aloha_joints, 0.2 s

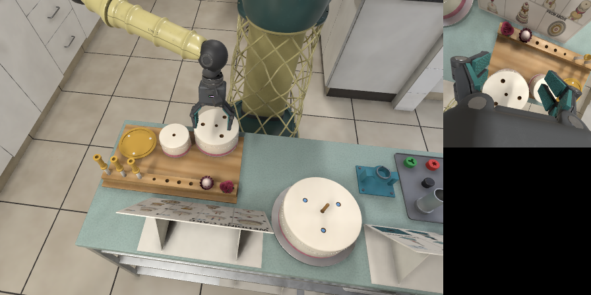R joints 80 57 83 129 -122 -75 72, 627 -184 242, 33 3 -94, 9 -100 0, 100. Torso joints 824. Camera 1182 -50 991, -53 -10 -84, -18 98 -1
[1.405, 0.988, 1.453, 2.249, -2.132, -1.311, 1.255, 0.89, 0.824]

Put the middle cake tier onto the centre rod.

[1.379, 1.055, 1.467, 2.269, -2.097, -1.175, 1.213, 1.00, 0.824]
